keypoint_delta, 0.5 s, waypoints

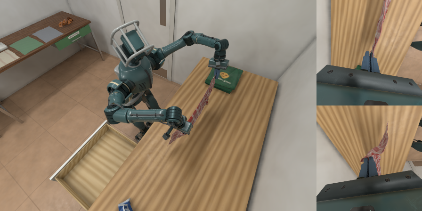R 109 702 325, 30 95 11, -82 20 54, 3. L 367 694 711, 9 97 -24, -82 21 54, 2. Base. Camera 1902, -3 82 57, 100 4 0

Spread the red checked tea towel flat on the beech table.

R482509521491504502483502507 L480511521494500503487503507 B500500500
